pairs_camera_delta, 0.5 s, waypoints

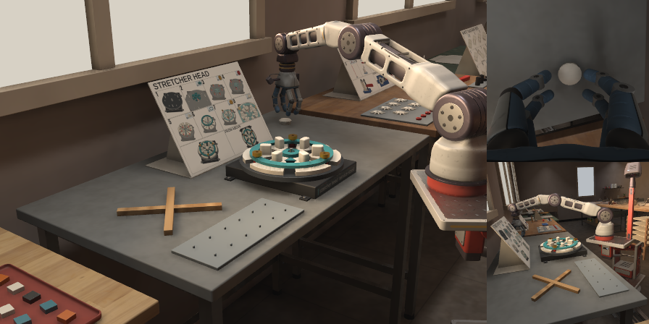R 165 -198 2101, 2 94 33, -53 -27 80, 49, tips 18 -32 147, 18 32 147, -18 32 146, -18 -32 146. Base. Camera 584, -2 -94 -34

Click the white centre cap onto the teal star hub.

position x=-5 y=+36 z=+15 rotation rx=+0.7 ry=-1.0 rz=+0.2 grip=-1 thumb thumb_x=+0 thumb_y=+0 thumb_z=+0 index index_x=+0 index_y=+0 index_z=+0 middle middle_x=+0 middle_y=+0 middle_z=+0 ring ring_x=+0 ring_y=+0 ring_z=+0 | base forward=+0 left=+0 turn_left=+0.0
